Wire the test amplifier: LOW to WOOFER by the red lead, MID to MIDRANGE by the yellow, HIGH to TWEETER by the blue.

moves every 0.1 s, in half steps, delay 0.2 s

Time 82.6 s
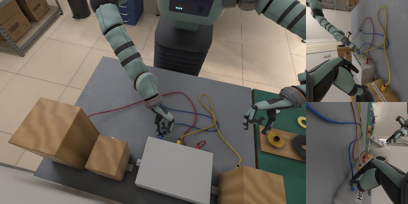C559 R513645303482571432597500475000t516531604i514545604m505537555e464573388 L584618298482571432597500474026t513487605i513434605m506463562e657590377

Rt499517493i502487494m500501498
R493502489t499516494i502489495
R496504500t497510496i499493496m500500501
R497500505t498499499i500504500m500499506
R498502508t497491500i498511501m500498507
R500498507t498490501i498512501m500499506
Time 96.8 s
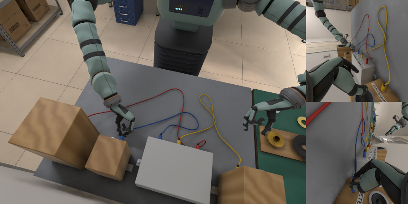C559 R477646303482570431597500475001t513529604i513548606m506537562e445575398 L584618297482571432597500474026t513487605i513434605m506463562e657590378

Rt500501500
R499496502i500501500
R498496496
R496496488t499502500
R495498485
R494498480t498502500
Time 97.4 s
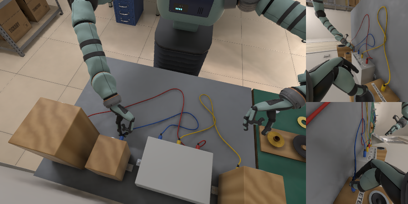C559 R477646302482570431597500475000t514530605i514548605m505537562e446575397 L584618297482571432597500474026t513487605i513434605m506463562e657590378

R493500477
R492502479t495503499
R493500484
hold
R496500488t493504499
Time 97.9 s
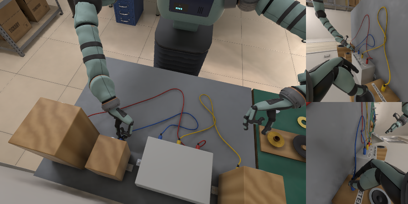C559 R476645299482571432597500475000t516530605i514548605m505537562e448576395 L584618298482571432597500474026t513487605i513434605m506463562e657590377

Ri499499500
R496500491t490504499i499498500
Rt490504498
R498500492t489501498i500499499
R498500499t488495498i499505499
R501500505t487487498i499512498
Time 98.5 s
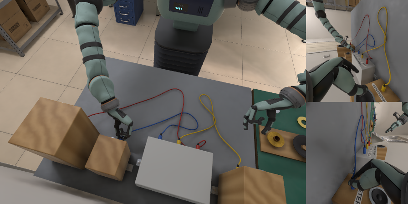C559 R476645299482571432597500474001t517530605i513550606m505537562e449576395 L584618298482571432597500474026t513487605i513434605m506463562e657590377

R501498505t488479498i499520498
R502496508t497476499i500520499
R504486516t505479501i500518500
R505472526t508486502i501513501
R508450545
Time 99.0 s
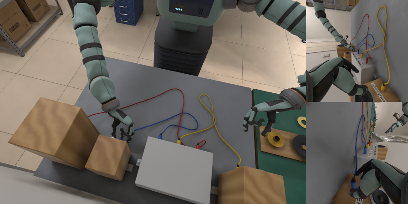C559 R476645299482570431597500475033t505508603i512571604m505537562e447575396 L584618297482571432597500474026t513487605i513434605m506463562e657590378

R513430559
R516418566
R517416564
R514426555
R511438544
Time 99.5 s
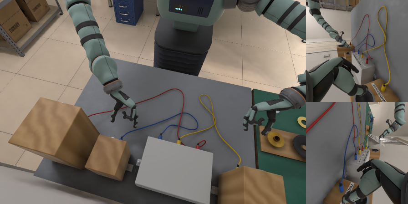C559 R480629313482570431597500474048t513498605i513581605m505537562e440556407 L584618297482571432597500474026t513487605i513434605m506463562e657590378

R506460529
R502478515
hold
hold
hold
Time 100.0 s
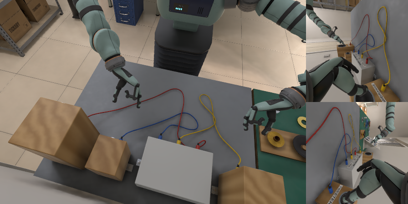C559 R482618321482570431597500475048t513498605i513581605m505537562e440547413 L584618297482571432597500474026t513487605i513434605m506463562e657590378

hold
hold
hold
hold
hold
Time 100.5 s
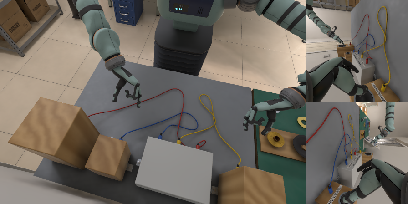C559 R482618321482570431597500475048t513498605i513581605m505537562e440547413 L584618297482571432597500474026t513487605i513434605m506463562e657590378

hold
hold
hold
hold
hold
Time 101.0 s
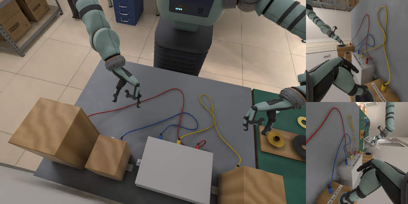C559 R482618321482570431597500475048t513498605i513581605m505537562e440547412 L584618297482571432597500474026t513487605i513434605m506463562e657590378

done
